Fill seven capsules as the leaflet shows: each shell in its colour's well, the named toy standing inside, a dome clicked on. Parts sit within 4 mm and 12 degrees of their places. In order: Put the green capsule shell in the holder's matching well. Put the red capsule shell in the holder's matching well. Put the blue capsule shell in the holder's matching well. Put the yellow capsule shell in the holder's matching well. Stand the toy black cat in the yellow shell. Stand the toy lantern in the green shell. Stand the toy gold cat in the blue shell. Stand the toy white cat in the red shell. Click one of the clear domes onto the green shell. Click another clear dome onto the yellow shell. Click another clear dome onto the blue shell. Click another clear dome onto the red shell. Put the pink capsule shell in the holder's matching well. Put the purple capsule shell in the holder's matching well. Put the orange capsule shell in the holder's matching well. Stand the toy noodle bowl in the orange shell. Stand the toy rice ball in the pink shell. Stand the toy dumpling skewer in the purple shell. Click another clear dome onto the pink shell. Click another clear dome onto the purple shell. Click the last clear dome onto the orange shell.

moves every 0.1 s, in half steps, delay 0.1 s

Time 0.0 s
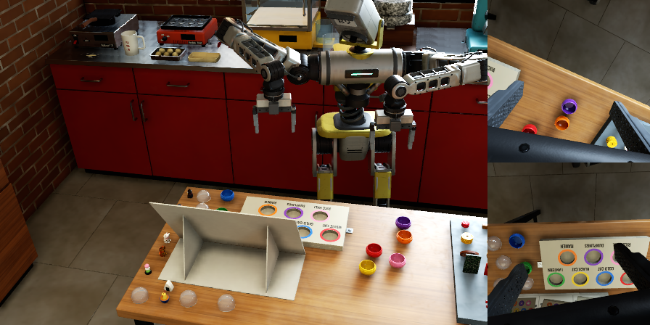C533 R512735650500600500600500494110e479669713 L606746631500600500600500494110e676689649

hold
R498500500
R491502502500506500500
R480506508500514500500
R469510514498522498500
R460516517498530498500
R455526522500536498500e471546531
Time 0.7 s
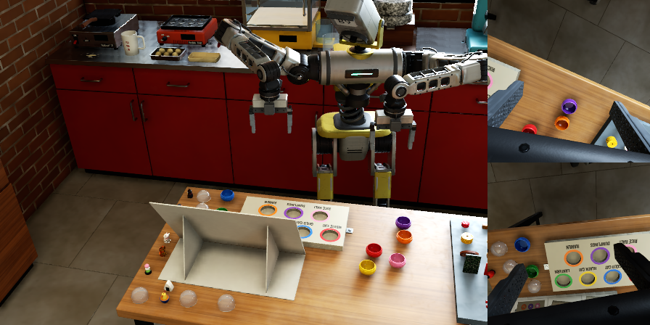C533 R507736652501600500598499481110e476673718 L606746631500600500600500494110e676689649

R456534526503540496500e465562534
R462544527504542493500e465576534
R473554525504542493500e470580527
R486564522505542493500e474588517
R503568515508538491500e479592502
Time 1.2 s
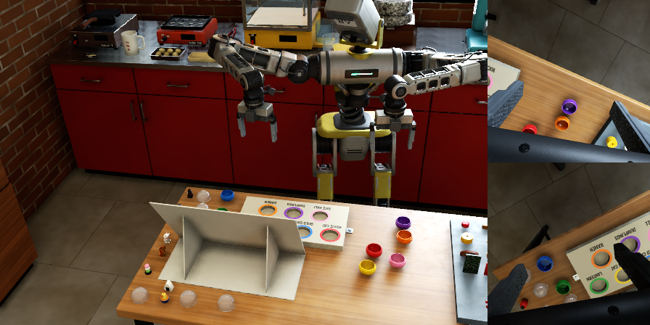C533 R498746658506600500586495449110e468689725 L606746631500600500600500494110e676689649

R523568507510534492500e485596485
R539566500509528496500e491602474
R551560492507522497500e498602459
R560550483506518501500e504582450
R570540477503514505500e514568431
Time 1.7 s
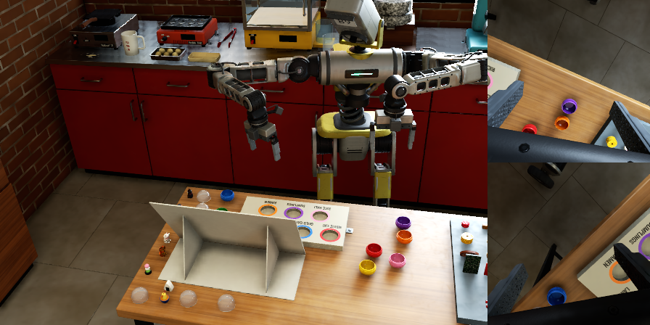C533 R506766659513599505565496424110e465720717 L606746631500600500600500494110e675689649

R570532477501510506500e517556434
R563524478499506506500e521544437
R555514478496504507500e522530439
R549508481496502509500e521520443
R540504485496500509500e517514454
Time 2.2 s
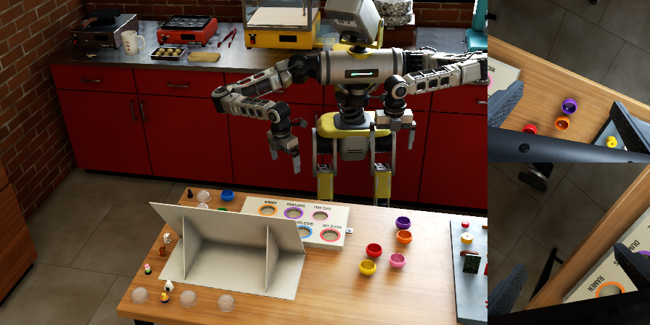C533 R522772653507600505560499420110e470730702 L606746631500600500600500494110e675688649

R529502489495500505500e517508467
R518500493497500504500e508502481
R509500498
R502500498
hold
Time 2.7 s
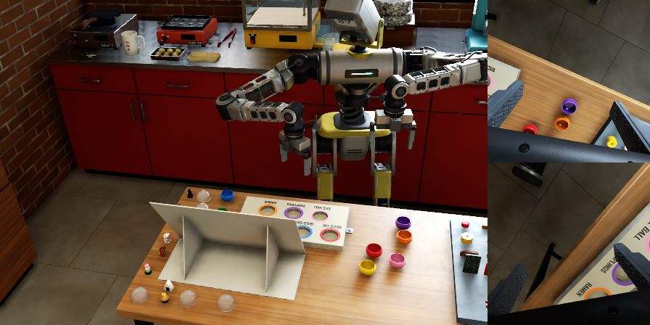C533 R529773650502600502560501420110e473732694 L606746631500600500600500494110e675688649

hold
hold
B496500496
B487500487
R500500502498500500500 B475501474
B462501462
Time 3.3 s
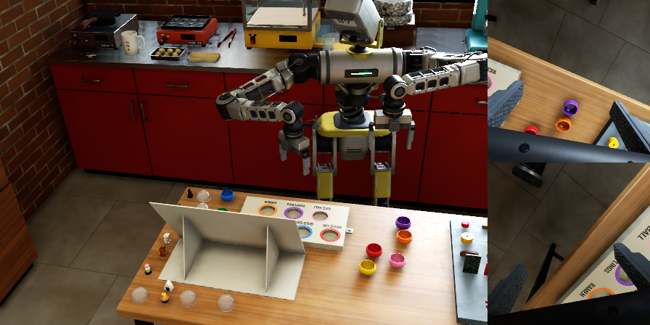C533 R527773655502600502557501418110e472732704 L604747633500600500600500492110e673688651

R499498504 L497498504 B452502451
B444503443
B440503438
R500498502 B438503436
R500500502500502500500 B438504437
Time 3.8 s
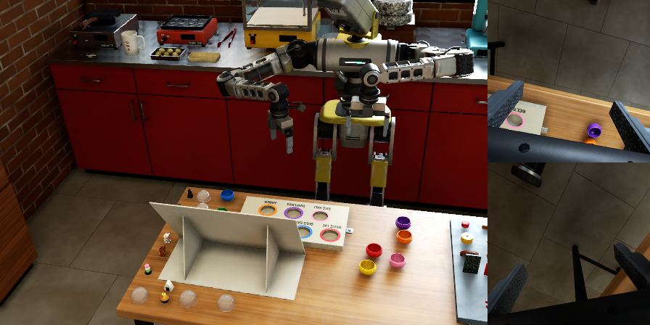C533 R518773694502600501542500409110e473732749 L589746659500600500597500474110e661688663

B441504440
B447503446
B456502454
B467501465
R501500496 B479501477
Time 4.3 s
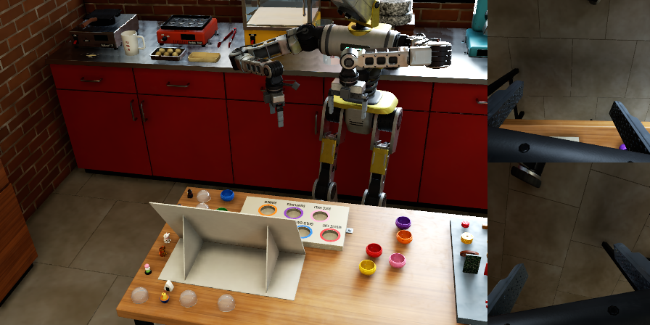C533 R518773745502600500519499402110e487732811 L579746694500600500588500453110e649688682

L501502496 B491500490
R499502494502498500500 B503500497
R499502496 B513500495
B521500489
B528499483
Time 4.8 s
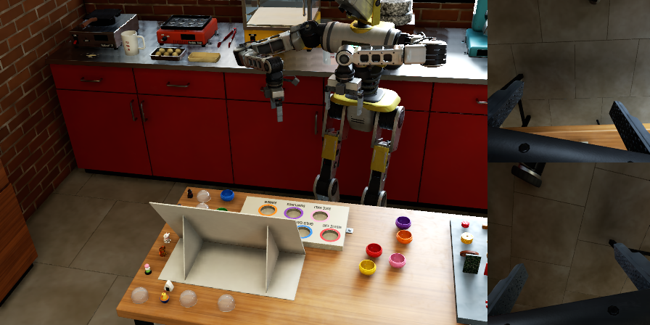C533 R517773749502600500516500401110e487732813 L577746697500600500586500449110e647688681

L500500500 B536499479
B544499475
B551499472
R498500500 B556498469
L498500500 B561498466
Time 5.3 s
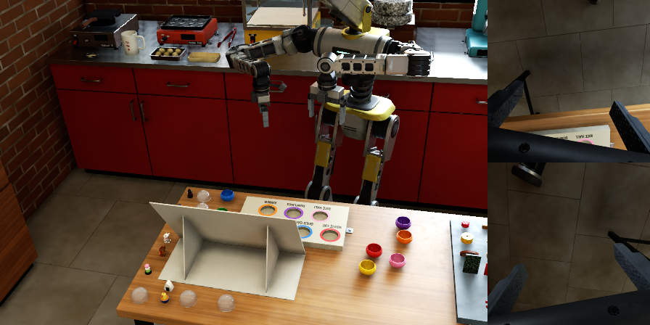C533 R500773738502600500507500400110e475732804 L555746680500600500581500441110e620688655

B564498463
B567498462
B569497461
B570497461
B569498461
